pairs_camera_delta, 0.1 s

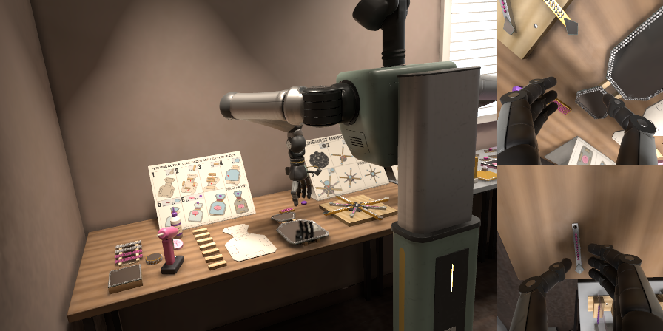R 750 112 1527, 10 96 24, -36 -19 91, 25, tips 0 -22 145, 23 20 147, 0 20 146, -23 20 147. L 213 136 1467, 10 96 25, -47 27 -84, 71, tips 0 45 145, 23 -44 147, 0 -44 146, -23 -43 147. Base. Camera 605, -10 -96 -25

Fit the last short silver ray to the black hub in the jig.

R: position x=+5 y=+17 z=+2 rotation rx=+0.1 ry=+0.2 rz=+0.1 grip=-1 thumb thumb_x=+0 thumb_y=+0 thumb_z=+0 index index_x=+0 index_y=+0 index_z=+0 middle middle_x=+0 middle_y=+0 middle_z=+0 ring ring_x=+0 ring_y=+0 ring_z=+0 | L: position x=+0 y=+0 z=+0 grip=+1 thumb thumb_x=+0 thumb_y=+0 thumb_z=+0 index index_x=+0 index_y=+0 index_z=+0 middle middle_x=+0 middle_y=+0 middle_z=+0 ring ring_x=+0 ring_y=-1 ring_z=+0
